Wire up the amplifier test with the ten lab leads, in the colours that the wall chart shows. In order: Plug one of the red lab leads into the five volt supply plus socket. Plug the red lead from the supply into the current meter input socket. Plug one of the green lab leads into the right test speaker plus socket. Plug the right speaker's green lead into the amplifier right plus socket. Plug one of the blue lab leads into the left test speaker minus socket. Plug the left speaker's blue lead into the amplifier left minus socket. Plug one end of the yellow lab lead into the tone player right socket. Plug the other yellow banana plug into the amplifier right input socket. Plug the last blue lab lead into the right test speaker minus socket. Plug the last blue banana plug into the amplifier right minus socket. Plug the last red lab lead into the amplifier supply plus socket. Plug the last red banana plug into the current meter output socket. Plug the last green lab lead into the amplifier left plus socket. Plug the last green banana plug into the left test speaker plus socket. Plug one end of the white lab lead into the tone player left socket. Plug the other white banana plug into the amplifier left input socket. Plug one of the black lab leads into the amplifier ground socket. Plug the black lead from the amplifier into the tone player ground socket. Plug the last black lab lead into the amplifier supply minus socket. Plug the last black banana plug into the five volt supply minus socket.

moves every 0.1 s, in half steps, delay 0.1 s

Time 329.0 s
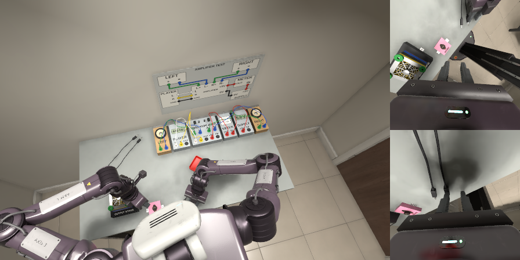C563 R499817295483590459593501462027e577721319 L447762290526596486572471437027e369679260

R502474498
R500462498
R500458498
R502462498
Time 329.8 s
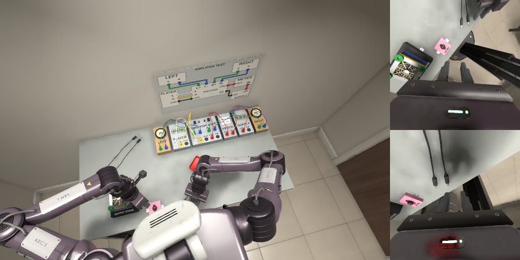C563 R500806295484590459593500462027e580717321 L447762290526596486572471437027e369679260

hold
R493514505
R484530512498500502500
R480544511
R482550511
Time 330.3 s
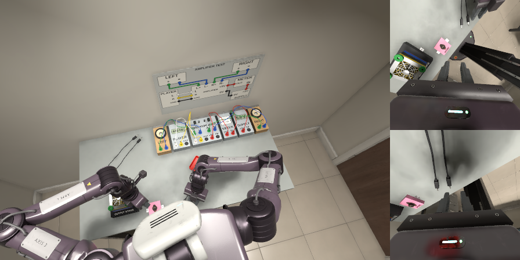C563 R498809296483589458593500463027e578719321 L447762290526596487572471437027e369679260

R489544506500502500500
R496532501
R502518498
R502510498
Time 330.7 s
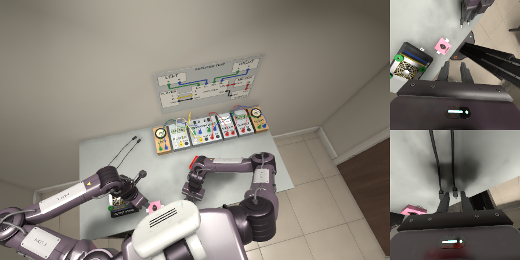C563 R495819298483589458592500462027e573723320 L447762290526596486572471437027e369679260

hold
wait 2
R500502500500500500473
hold
hold
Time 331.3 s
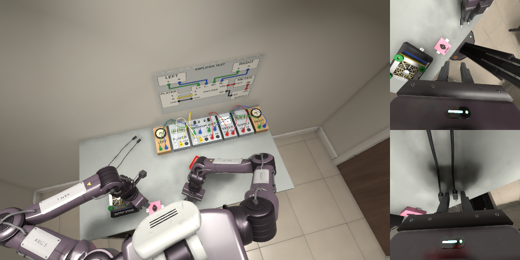C563 R495820298483589458592500462026e572723320 L447762290526596487572471437027e369679260

hold
hold
R502502498
hold
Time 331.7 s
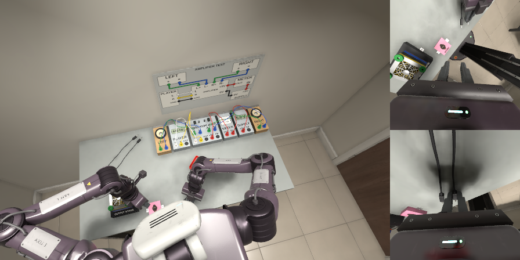C563 R495820298483589458592500462011e572723320 L447762290526596486572471437027e369679260

hold
R505498497
R508488499
R512472504500498502500
R517456509 L502500498
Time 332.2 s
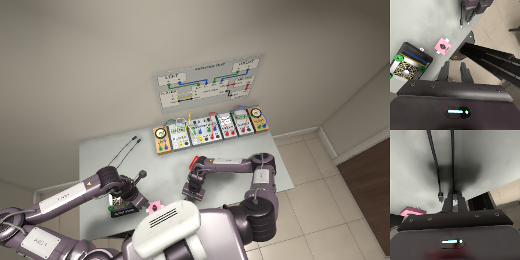C563 R496819298483589458592500462011e573723320 L447762290526596486572471437027e369679260

R532444515504496503500 L514506500499498504500
R553438526509492505500 L536520505495494509500
R575444540513490508500 L561536513488492512500e553514605
R592456550515492508500e582436482 L580550518480488513500e584510628
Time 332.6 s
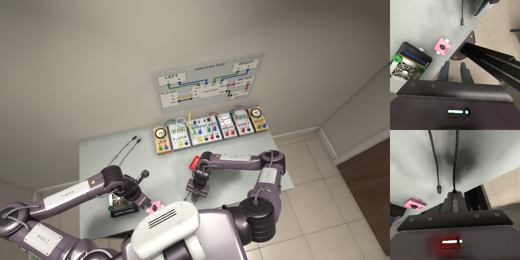C563 R503807302482590461594504465011e583715320 L450764291524596485575472439027e372680267

R597468555517492507500 L590560522475484517500e602524627
R597478553519492507500 L590566520477484517500e613540608
R594480550521494507500 L586574517485488518500e622544589
R590478548521494505500 L579580516497494522500e632528577
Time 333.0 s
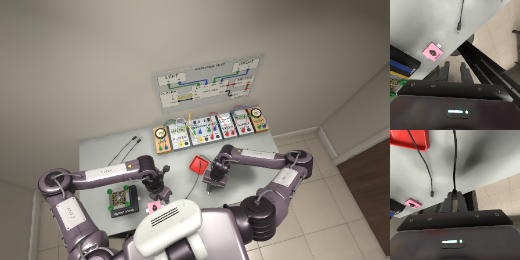C563 R524800314479594472595513472011e601701313 L469778296514595471584473453027e393686293

R581478542520496503500 L566580516507500523500e627526556
R567478536518498503500 L550576516513504522500e618530536
R550478530514500502500 L535568511513504520500e596532519
R530482519510500501500 L519554509510500516500
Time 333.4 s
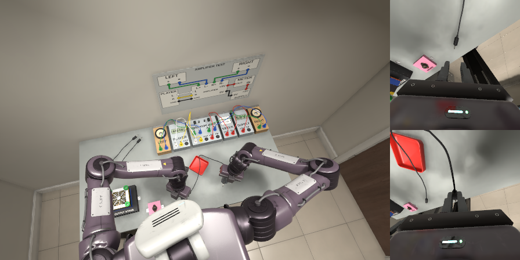C563 R542795324476596485595520478011e613689301 L484795299498596472588488454027e422693306

R513490508506500501500 L506538503506498511500
R504496503 L500524500503500509500
L500514500
L500506498500500502500
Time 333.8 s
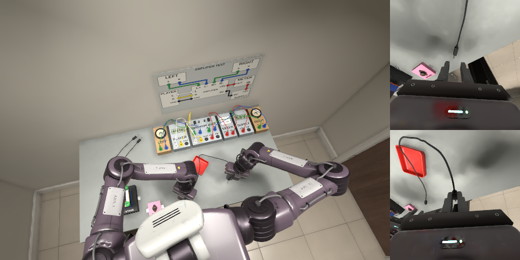C563 R547793327476596490595522479011e615686297 L487805301488597477589500454027e433698306

hold
L498500498
L498500498
hold
hold
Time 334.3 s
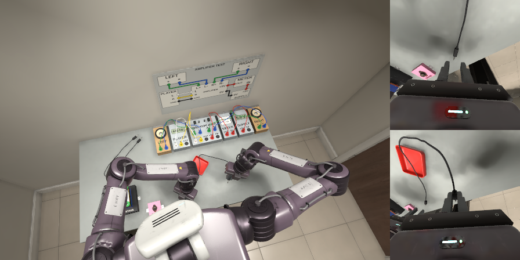C563 R547793327476596490595522479011e615686297 L487806301487596477589500454027e435699306

R498498498
hold
R497498495
hold
R496498497
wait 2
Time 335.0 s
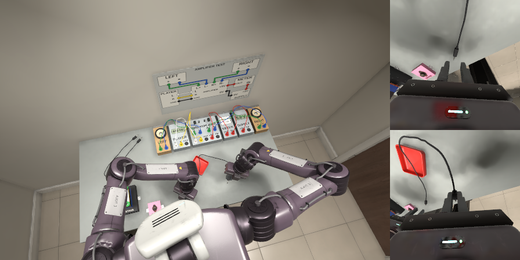C563 R546793327476596490595522479011e615686298 L487806301487596477589500454027e435699306

L502514500500494500500
L503532505498488500500
L503546505498488500500
L503550505498490500500
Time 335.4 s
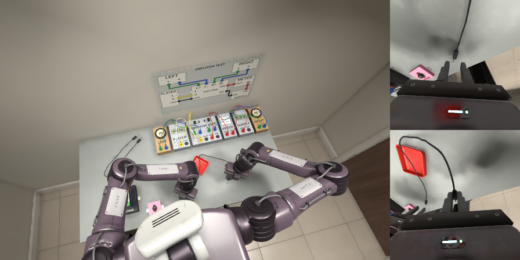C563 R546793327476596490595522479011e615686298 L487808301488596476590500457027e436701306

L502542502
L500530500
L498518498502500500500
L498508498
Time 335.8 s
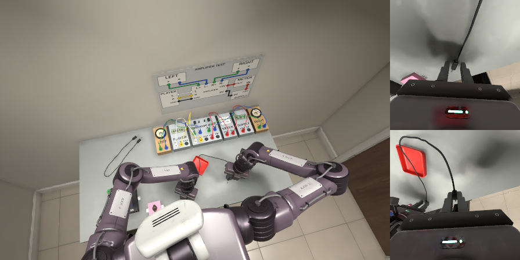C563 R546793327476596490595522479011e615686298 L488819303490596474592500462027e439707303

L498502498
hold
hold
hold
L498500498500500500473
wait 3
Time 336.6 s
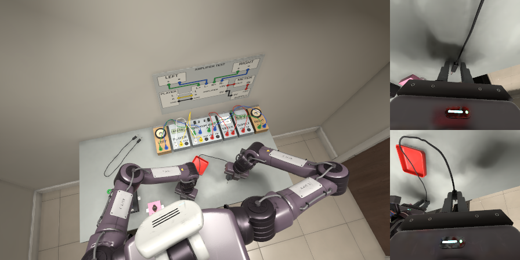C563 R546793327476596490595522479011e615686298 L488820303489596474592500462027e440708303

hold
hold
R498494502 L496496499
R495490509502496500500 L494486501
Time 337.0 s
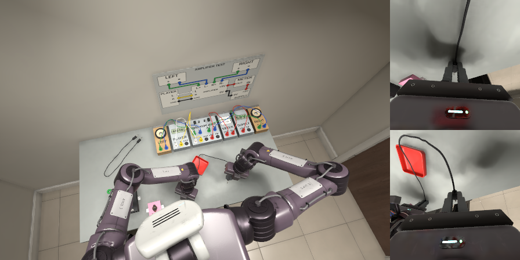C563 R546793327476596490595522479011e615686298 L488820303489596474592500462011e440708303

R491484521510492501500 L491472507
R489476535518490503500 L483458516503498496500
R485470546526488504500 L478448525509496491500
R479464556530486504500 L470440536522496485500
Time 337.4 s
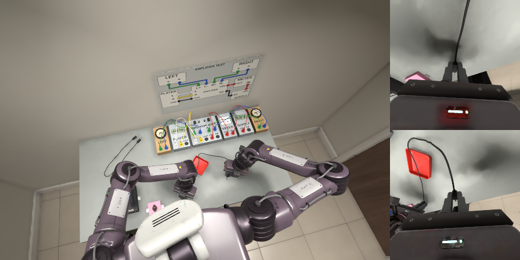C563 R545790332475597495596524485011e615685298 L486815305491596475593499462011e435704305

R479462562532484503500 L467436548531496480500
R478460563532484501500 L461434555534496477500
R478458565532486501500 L458434562538496475500
R480458566534488501500 L455434568540494478500
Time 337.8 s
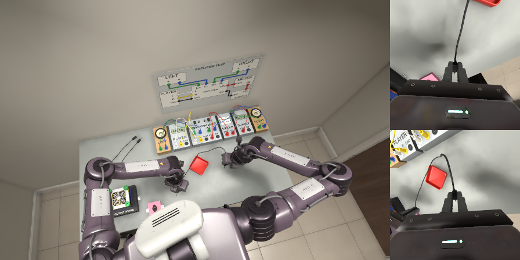C563 R541782346473595515596527503011e616684297 L479801316505600496593494465011e414693303

R480458566535488499500 L453436572541492482500e412456454
R480456566536490499500 L449436573543490486500
R478456567536494499500 L446436575542488490500
R478458565536496499500 L444436577543486494500
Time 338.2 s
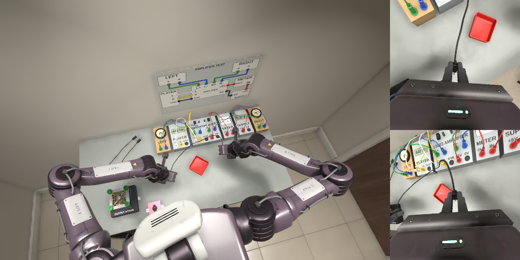C563 R537773361471588536595524518011e616683297 L469786332519594527594491468011e393683293

R478458563536496499500 L444438575545484497500
R481458562536498499500 L445440571543484498500
R481458560535500499500 L447440569543486498500e471486467
R483460558535502497500e491510517 L451438568545486499500
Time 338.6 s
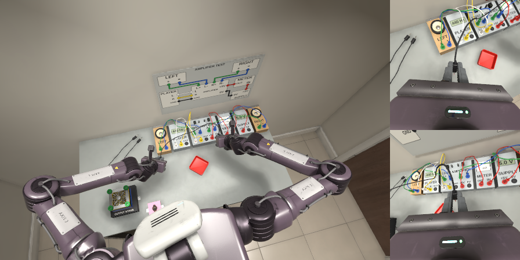C563 R532764376470576558595517527011e615684298 L457773349517580558597497477011e382680283

R483460556535502497500 L456438564545488497500
R482460554533502497500 L461440561545490495500
R483468544531500497500e492514515 L466446552541492494500e482538471
R486470538527500496500e487518518 L471450542537496493500e484550469
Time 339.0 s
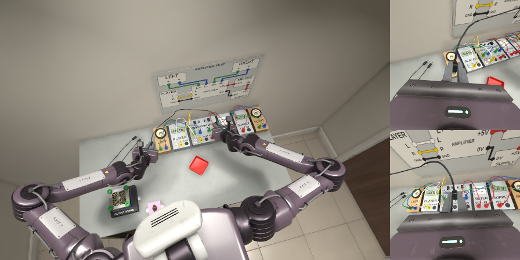C563 R529755389473559576596507529011e613687302 L447760364512556582599501485011e378678278

R490476529521502497500 L475460529533500495500e492540483
R493482521514502498500 L487470520529502496500e499534492
R494488511510502501500 L494478513521500497500e503530496
R497494506 L497488506512500498500
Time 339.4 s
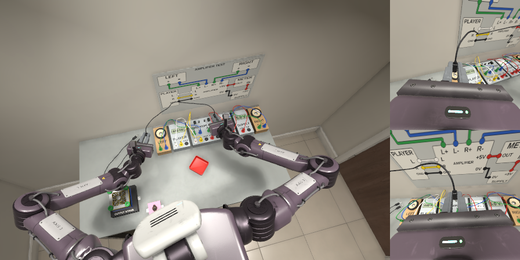C563 R527750396475548584596500529011e611690304 L442752371512536593599500487011e376687273

L498492502
hold
hold
hold
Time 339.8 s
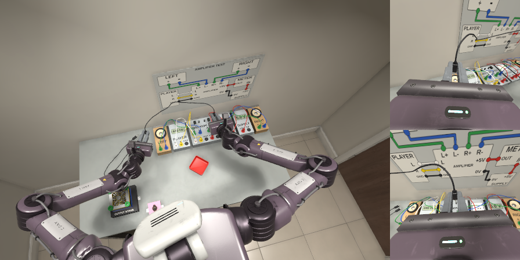C563 R526750398475545586596500528011e610690305 L442749373513529595599500487011e376689272

hold
hold
hold
L501498496
